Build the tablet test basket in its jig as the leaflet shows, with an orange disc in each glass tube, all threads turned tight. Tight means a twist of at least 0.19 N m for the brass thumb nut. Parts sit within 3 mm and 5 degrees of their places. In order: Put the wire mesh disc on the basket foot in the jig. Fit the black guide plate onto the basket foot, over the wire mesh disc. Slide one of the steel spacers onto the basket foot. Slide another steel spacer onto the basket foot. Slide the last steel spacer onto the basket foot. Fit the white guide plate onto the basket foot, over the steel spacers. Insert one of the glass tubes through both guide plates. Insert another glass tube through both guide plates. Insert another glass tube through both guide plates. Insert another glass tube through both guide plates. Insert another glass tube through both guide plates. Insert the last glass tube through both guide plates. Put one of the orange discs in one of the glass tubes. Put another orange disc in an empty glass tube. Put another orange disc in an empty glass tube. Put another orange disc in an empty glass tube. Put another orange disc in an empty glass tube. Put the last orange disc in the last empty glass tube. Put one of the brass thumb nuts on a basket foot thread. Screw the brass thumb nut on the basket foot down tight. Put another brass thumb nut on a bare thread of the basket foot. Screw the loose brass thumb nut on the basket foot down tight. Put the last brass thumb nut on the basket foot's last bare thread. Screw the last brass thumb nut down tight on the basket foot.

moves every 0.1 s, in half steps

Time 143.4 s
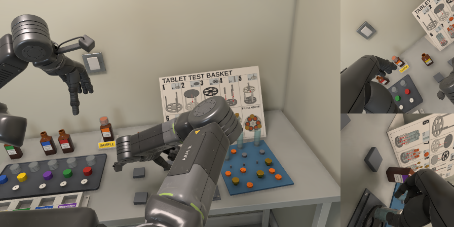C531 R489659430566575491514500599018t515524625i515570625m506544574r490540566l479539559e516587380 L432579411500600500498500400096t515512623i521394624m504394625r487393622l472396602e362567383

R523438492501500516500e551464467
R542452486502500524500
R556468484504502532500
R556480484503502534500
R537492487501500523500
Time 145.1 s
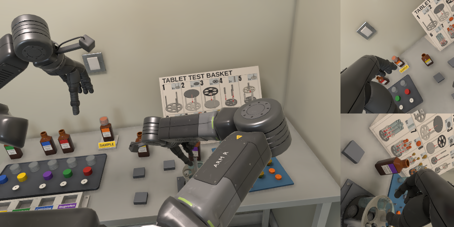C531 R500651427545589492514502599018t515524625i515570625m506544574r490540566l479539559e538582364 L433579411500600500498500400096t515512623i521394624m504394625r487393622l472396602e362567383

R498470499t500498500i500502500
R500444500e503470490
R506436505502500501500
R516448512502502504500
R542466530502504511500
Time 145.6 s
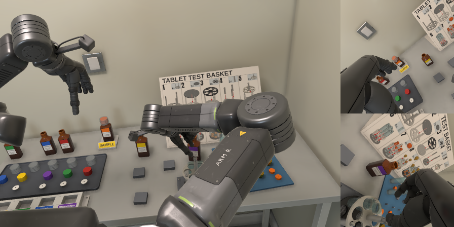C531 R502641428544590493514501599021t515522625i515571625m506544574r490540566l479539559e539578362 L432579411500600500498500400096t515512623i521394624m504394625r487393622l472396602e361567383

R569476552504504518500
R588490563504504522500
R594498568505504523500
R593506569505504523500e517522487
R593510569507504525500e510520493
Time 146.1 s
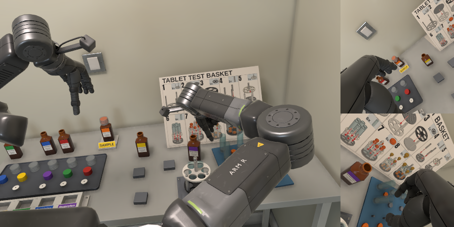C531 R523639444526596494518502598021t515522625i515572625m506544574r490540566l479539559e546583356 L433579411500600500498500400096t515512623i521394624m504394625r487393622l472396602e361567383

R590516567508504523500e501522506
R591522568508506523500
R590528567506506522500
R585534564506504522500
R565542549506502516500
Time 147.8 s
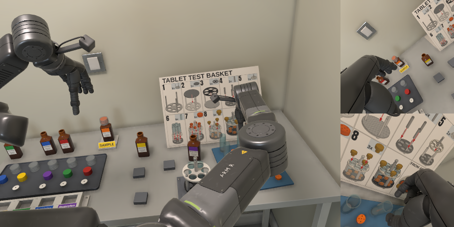C531 R551652467500600500523500597021t515522625i515572625m506544574r490540566l479539559e539596365 L433579411500600500498500400096t515512623i521394624m504394625r487393622l472396602e361567383

hold
hold
R498508499
R498520499
R497528498
R497526498
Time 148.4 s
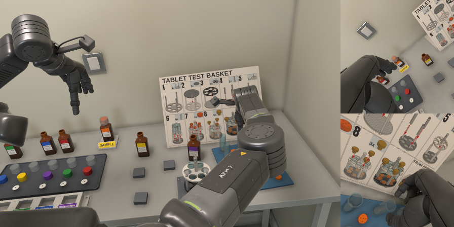C531 R551655467500600500523500597021t515522625i515572625m506544574r490540566l479539559e539598366 L433579411500600500498500400096t515512623i521394624m504394625r487393622l472396602e361567383

R497514498
hold
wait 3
Rt500504500i500498500
Rt500507500i500495500
hold
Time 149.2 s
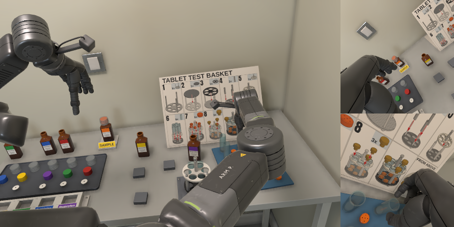C531 R551658467500600500523500597017t515525625i515570625m506544574r490540566l479539559e539599366 L433579411500600500498500400096t515512623i521394624m504394625r487393622l472396602e361567383

Rt500506500i500495500
Rt500505500i500495500
Rt500502500i500495500
Rt500503499i500496499r500500499
Rt500505498m500500497r500500497l500500498
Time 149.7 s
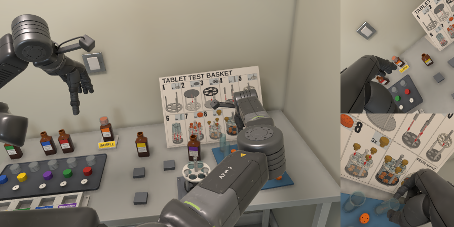C531 R551658467500600500523500597011t515529625i515566626m506544574r490540566l479539559e539599366 L433579411500600500498500400096t515512623i521394624m504394625r487393622l472396602e361567383

Rt501508498i501494498
Rm500500497r500500497l501500497
R497494498m500500497r500500497
R497478498
R498458496m500500497r499501498l500501498
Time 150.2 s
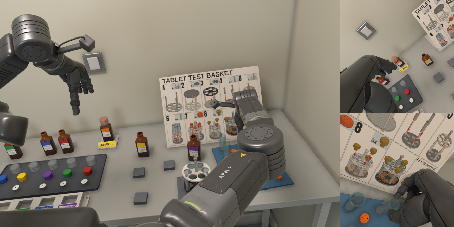C531 R551658467500600500523500597010t515530625i516566625m506544570r491540562l479539556e539599366 L433579411500600500498500400096t515512623i521394624m504394625r487393622l472396602e361567383

R494436491e509468491
R487422483e514456483
R473412466500502500500
R456412448500504500500
R441426431
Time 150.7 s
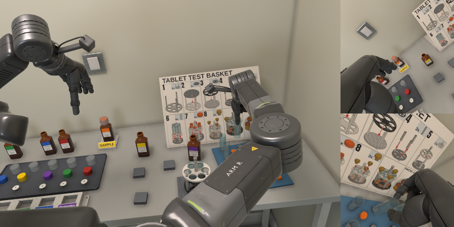C531 R546638461500600501524499597010t515530625i516566625m506544568r490541560l479540555e545588358 L433579411500600500498500400096t515512623i521394624m504394625r487393622l472396602e361567383

R432444419500504500500
R425460412497504500500
R422474410497504500500e530486448
R422488410499504502500e524492456
R422498407499506502500e521498461
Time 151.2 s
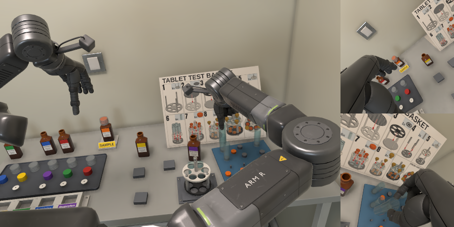C531 R528629440500600501528499596010t515530625i516566625m506544568r490541560l479540555e554583344 L433579411500600500498500400096t515512623i521394624m504394625r487393622l472396602e361567383

R423508408e515500469
R427516413497504500500
R441528431
R459532454500502500500
R478524476
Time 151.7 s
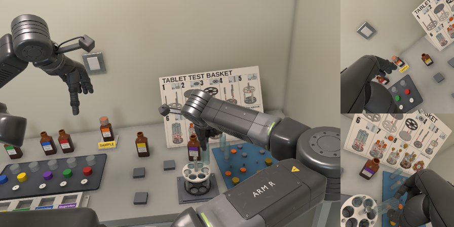C531 R512635421500600501531499595010t515530625i516566625m506544568r490541560l479540555e557585338 L432579411500600500498500400096t515512623i521394624m504394625r487393622l472396602e361567383

R490510490
hold
hold
hold
R497506498
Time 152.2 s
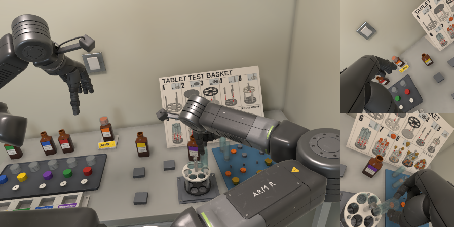C531 R511636420500600500531500595010t515530625i516566625m506544568r490541560l479540555e558585338 L433579411500600500498500400096t515512623i521394624m504394625r487393622l472396602e361567383

R497516498500500497500
R497514498
hold
hold
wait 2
R498498499
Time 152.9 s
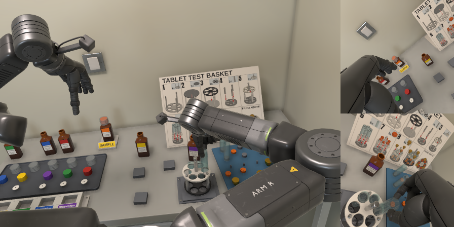C531 R511639420501600500531499595010t515530625i516566625m506544568r490541560l479540555e557586339 L433579411500600500498500400096t515512623i521394624m504394625r487393622l472396602e361567383

R498502499
R498504499
R497506498
R497506498
hold
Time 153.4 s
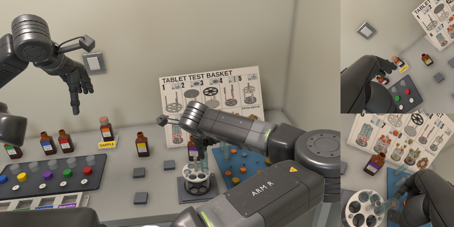C531 R511641420501600500531500595010t515530625i516566625m506544568r490541560l479540555e557586339 L433579411500600500498500400096t515512623i521394624m504394625r487393622l472396602e361567383

hold
hold
R500516497
R500534497503500500500
R500546497
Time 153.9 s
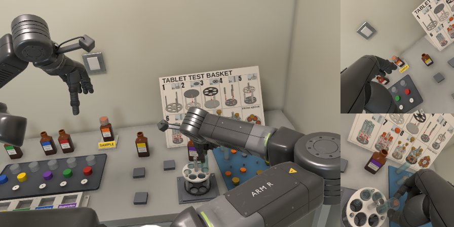C531 R511646420501600501531499595010t515530625i516566625m506544568r490541560l479540555e557588339 L433579411500600500498500400096t515512623i521394624m504394625r487393622l472396602e361567383

R498544499
R500542497
R497534498
R497526498
R498518499e499502504
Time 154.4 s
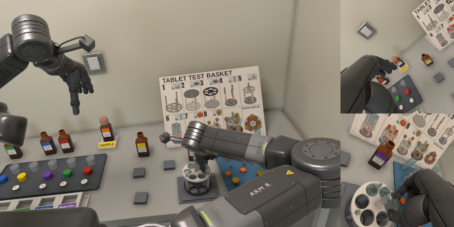C531 R511655420501600501531498595010t515530625i516566625m506544568r490541560l479540555e557591340 L433579411500600500498500400096t515512623i521394624m504394625r487393622l472396602e361567383

Re500498503
R498500499
hold
hold
Rt500505499i500495499
Rt500502500i500498500
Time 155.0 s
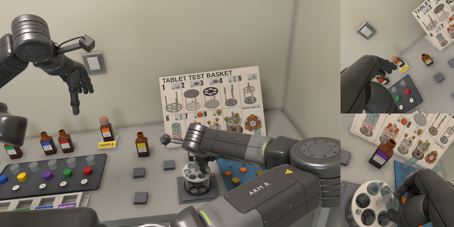C531 R512656420501600501531498595010t515530625i516566625m506544568r490541560l479540555e557591340 L433579411500600500498500400096t515512623i521394624m504394625r487393622l472396602e361567383

Rt500499500i500501500
Rt500499500i500501500
Rt500498500i500502500
Rt500498500i500502500
Rt500496500i500503500
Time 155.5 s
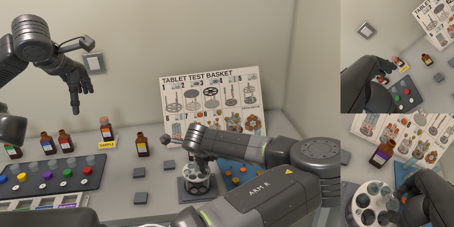C531 R512656420501600501531498595013t515528625i515568626m506544568r490541560l479540555e557591340 L433579411500600500498500400096t515512623i521394624m504394625r487393622l472396602e361567383

Rt500496500i500502500m500500502r500500502l500500502
Ri500501500r500499503l500499503
Rm500500502r500499504l500499504
R498494496m500500502
R497474498m500500502r500500502
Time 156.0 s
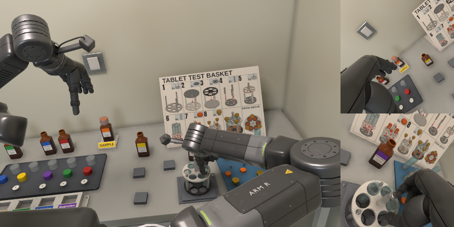C531 R512656420501600501531498595018t515524625i516570626m506544570r490540564l478539558e557591340 L433579411500600500498500400096t515512623i521394624m504394625r487393622l472396602e361567383

R498454499m500500502r500500502l501500501
R498460499m500500502
Rm500500502
Rm500500502
Rm500500502
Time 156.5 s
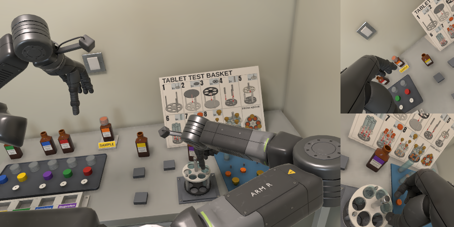C531 R512650420501600501531498595018t515524625i516570626m506543573r490540566l479539559e558589339 L433579411500600500498500400096t515512623i521394624m504394625r487393622l472396602e361567383

hold
R500488500t500498500i499501500
R506470505500498497500
R522460521499492494500
R544464542497486490500
R564474558496480485500e493484510
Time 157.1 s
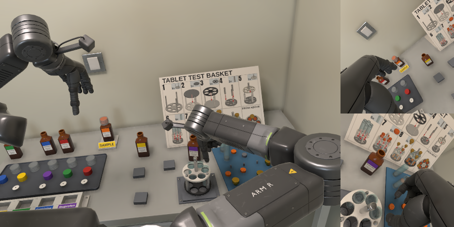C531 R516644425505600500526498597020t515522625i515571626m506543574r490540566l479539559e557588339 L433579411500600500498500400096t515512623i521394624m504394625r487393622l472396602e361567383

R577482570496474482500
R581488573497472480500
R582494574498474479500
R580500570500474480500
R580502570500472480500
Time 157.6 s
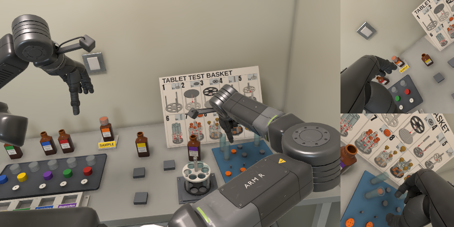C531 R536642442520598499506500600020t515522625i515571626m506544574r490540566l479539559e554586346 L433579411500600500498500400096t515512623i521394624m504394625r487393622l472396602e361567383

R582508571501472478500
R581512573504472478500
R580518570505474479500e466518554
R579522569504474481500
R568528559504478484500
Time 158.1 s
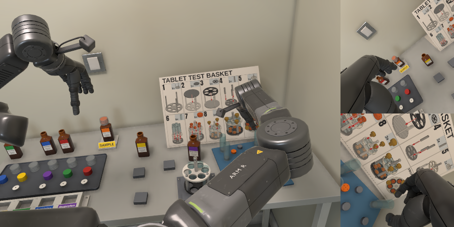C531 R560646463537593508479500598020t515522625i515571626m506544574r490540566l479539559e545590358 L433579411500600500498500400096t515512623i521394624m504394625r487393622l472396602e361567383

R548538542504484488500
R529534525504490491500
R510518510
R501502498501498498500
hold
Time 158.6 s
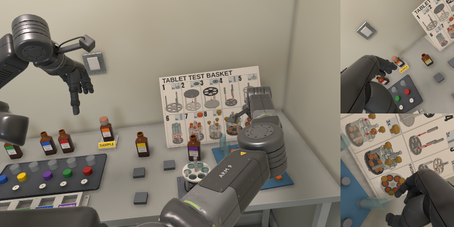C531 R568652469542590513471500596020t515522625i515571626m506544574r490540566l479539559e539598365 L433579411500600500498500400096t515512623i521394624m504394625r487393622l472396602e361567383

hold
hold
hold
R494510498
R492522497
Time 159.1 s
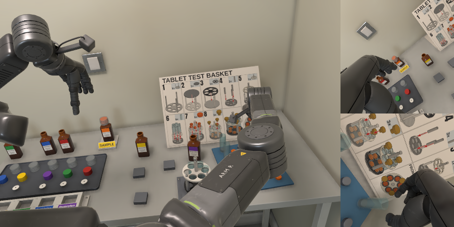C531 R568652469542590513471500596020t515522625i515571626m506544574r490540566l479539559e539598366 L433579411500600500498500400096t515512623i521394624m504394625r487393622l472396602e361567383

R495528496
R495526496
R497516498
hold
hold
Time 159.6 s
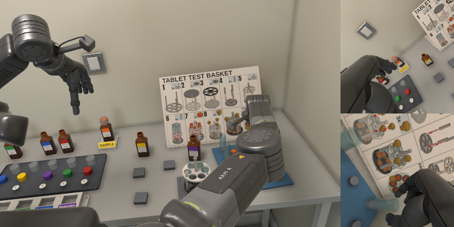C531 R567659469542590513471500596020t515522625i515571626m506544574r490540566l479539559e538601366 L433579411500600500498500400096t515512623i521394624m504394625r487393622l472396602e361567383

R498494496
hold
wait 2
Rt500505500i500495500
Rt500507500i500493500
Ri500493500
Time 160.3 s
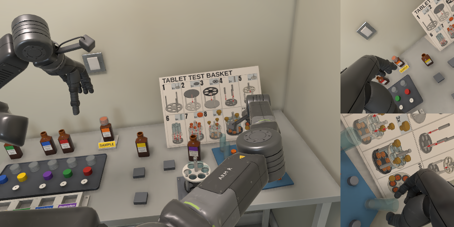C531 R567659469542590513471500596015t515526625i515568626m506544574r490540566l479539559e538601366 L433579411500600500498500400096t515512623i521394624m504394625r487393622l472396602e361567383

Rt500506500i500493500
Rt500502499i500497499
Rt501505498i501493498m500500499r500500499l500500499
Ri501494498m500500497r500500497l500500498
Rt501507499i501493499l500500497
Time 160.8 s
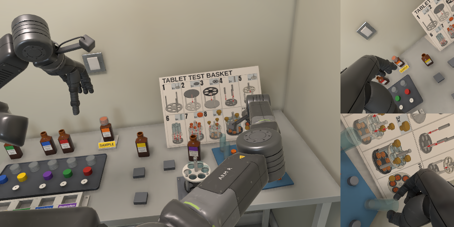C531 R567659469542590513471500596011t515528624i515564626m506544573r490540565l479539559e538601366 L433579411500600500498500400096t515512623i521394624m504394625r487393622l472396602e361567383

R497494498i501494499m500500497r500500497
R497478498m500500497r500501498l501501498
R495460496
R491438491
R483424486t500506498m500500498r500501498l500500499
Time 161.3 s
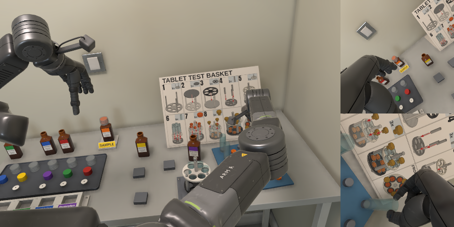C531 R566652469542590513471500596011t515528625i515564626m507544569r490541562l479540556e540598365 L433579411500600500498500400096t515512623i521394624m504394625r487393622l472396602e361567383

R465412473e531444468
R445410460500498500500e537438455
R430420450e536446447
R420432443500496500500
R414448438
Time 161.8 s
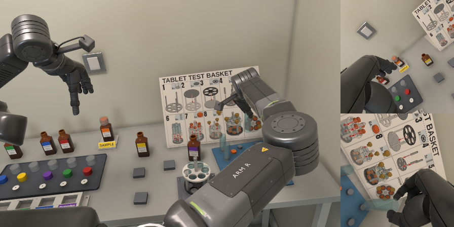C531 R553632459542590514470499595011t515528624i515564626m507544568r490541560l479540555e549584353 L433579411500600500498500400096t515512623i521394624m504394625r487393622l472396602e361567383

R412452437497496500500
R406458435
R405464434500496500500e513484472
R403472433e508484479
R404478431499496502500e506484482
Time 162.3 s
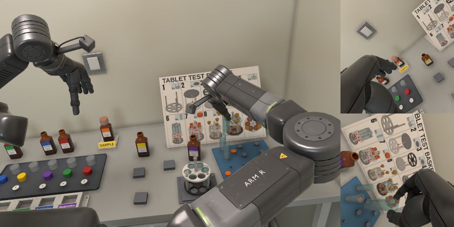C531 R530623443542589516467499594011t515528624i515564626m507544568r490541560l479540555e554580343 L433579411500600500498500400096t515512623i521394624m504394625r487393622l472396602e361567383

R403482433
R401486432497496500500
R401492432
R403498433498496499500
R416510442e488482513
